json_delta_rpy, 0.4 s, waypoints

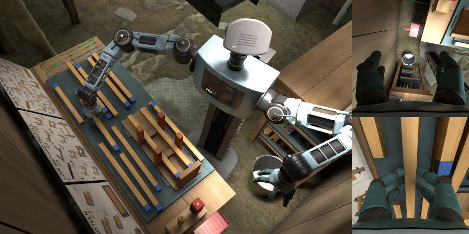R 450 -487 75, 0 0 -100, -97 26 0, 20, tips 19 -18 131, 19 18 131, -19 18 132, -19 -19 131. L 332 380 373, 0 0 -100, -5 -100 0, 112, tips 19 66 131, 19 -66 131, -19 -66 131, -19 66 131. Base. Camera 821 243 1414, -42 -27 -87, -61 79 5

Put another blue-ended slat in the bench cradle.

{"right": {"position": {"x": 0.6, "y": 0.3, "z": 4.5}, "grip": 0.03, "thumb": {"thumb_x": 0.0, "thumb_y": 11.6, "thumb_z": -4.7}, "index": {"index_x": 0.0, "index_y": -15.9, "index_z": -6.7}, "middle": {"middle_x": 0.0, "middle_y": -18.6, "middle_z": -7.7}, "ring": {"ring_x": 0.0, "ring_y": 17.7, "ring_z": -6.8}}, "left": {"position": {"x": 0.1, "y": -0.1, "z": 0.0}, "rotation": {"roll": 0.0, "pitch": 0.1, "yaw": 0.0}, "index": {"index_x": 0.0, "index_y": -0.1, "index_z": -0.1}, "middle": {"middle_x": 0.0, "middle_y": -0.1, "middle_z": -0.1}, "ring": {"ring_x": 0.0, "ring_y": -0.1, "ring_z": 0.0}}, "base": {"forward": 0.0, "left": 0.1, "turn_left": 0.0}}
